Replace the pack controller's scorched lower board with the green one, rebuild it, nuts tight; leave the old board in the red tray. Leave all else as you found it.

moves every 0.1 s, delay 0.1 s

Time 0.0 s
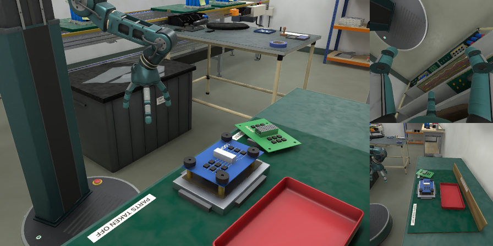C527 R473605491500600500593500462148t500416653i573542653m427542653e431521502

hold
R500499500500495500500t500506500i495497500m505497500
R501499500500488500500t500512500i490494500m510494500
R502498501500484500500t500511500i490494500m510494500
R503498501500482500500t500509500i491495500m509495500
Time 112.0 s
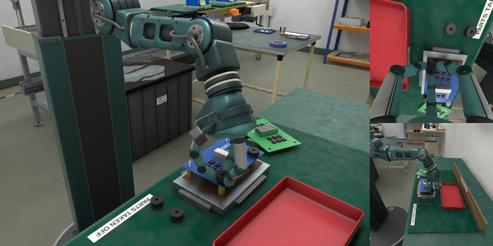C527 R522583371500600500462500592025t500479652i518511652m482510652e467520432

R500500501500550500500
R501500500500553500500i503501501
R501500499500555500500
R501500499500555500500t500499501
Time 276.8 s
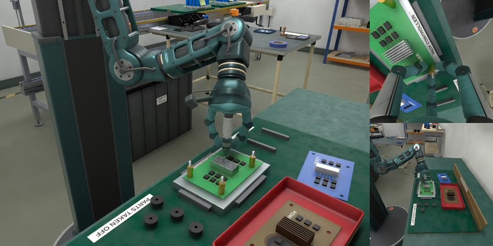C527 R529590409500600500516500599022t500481652i517510652m483510652e471553442

R500482500t500496500i503502500m497502500
R502475500500499500500t500495500i504503500m496502500
R506473499500498500500
R522482495500498500500
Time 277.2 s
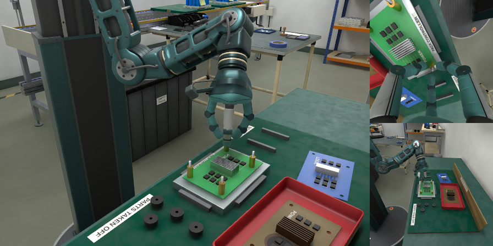C527 R529585409500600500515500599025t500479652i518510652m482510652e473552441

R538493492500498500500
R548499490500497500500
R551500489500497500500
R551500489500498500500
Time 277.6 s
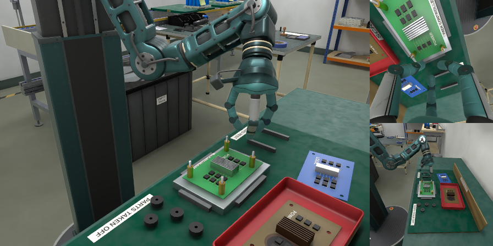C527 R543578406500600500511500599031t500476652i521512652m479512652e487547438

R550499490500498499500
R550499490500497499500
R548501490500497499500
R542507491500497499500
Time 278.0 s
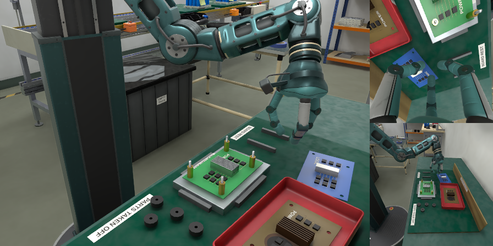C527 R563578401499600500508500600031t500476652i521512652m479512652e505535434

R534514493
R520523496499498499500
R508528499499497499500
R502525500500497499500
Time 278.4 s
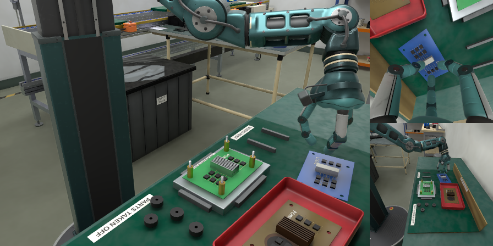C527 R580584398499600500504500600031t500476652i521512652m479512652e517522431

R500516500500497499500
R500508500
R500504500
hold
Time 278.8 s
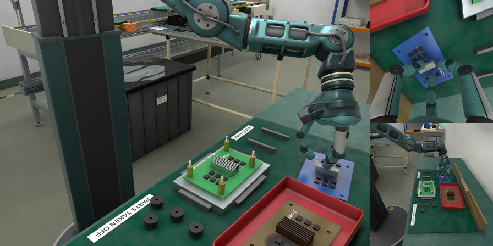C527 R581592398500600500500500600031t500476652i521512652m479512652e518521431

hold
hold
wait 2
R500505500
R500509500500501500500
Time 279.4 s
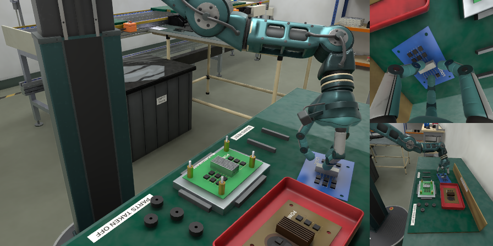C527 R581592398500600500500500600031t500476652i521512652m479512652e518521431

R500509500
R500508500t500502500i498499500m501499500
R500505500t500504500i496498500m503498500
R501502500t500504500
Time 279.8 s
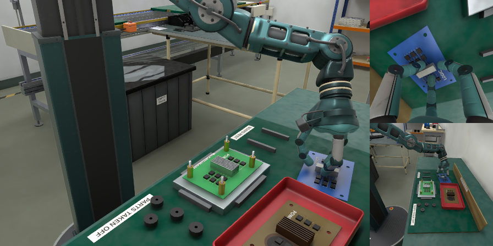C527 R581596398500600500501500600030t500477652i520512652m480512652e520518430

R500501500t500504500i496498500m503498500
Rt500504500i496498500m503498500
Rt500504500i496498500
Rt500502500i496498500m503498500
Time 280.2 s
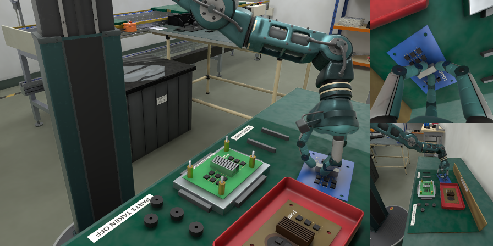C527 R581597398500600500501500600021t500481652i516509652m483510652e521517430

Rt500499500i499500500m503498501
Rm503498501
Rt500504498i495497497m503498498
Rt500510496i488493494m509495494
Rt500512495i485491492m512493492
hold
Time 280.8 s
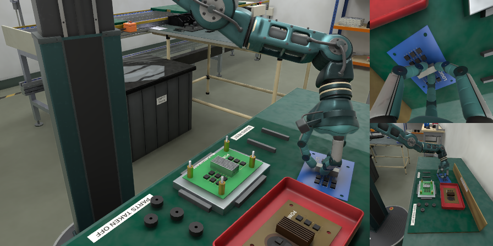C527 R581597398500600500501500600016t500483652i514508652m486508652e521517430

Ri487493493
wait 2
R500492500
R500483500
R499477500500501500500
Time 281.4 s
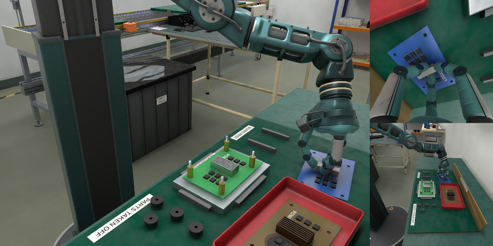C527 R581595398500600500501500600015t500484652i513507652m486508651e520518430

R499472500500502500500
R500471500500502500500t500512495i485492492m513493493
R498472500500503500500t500513494i484491491m515492492
R487478499500503500500t500515493i482491489m516491490
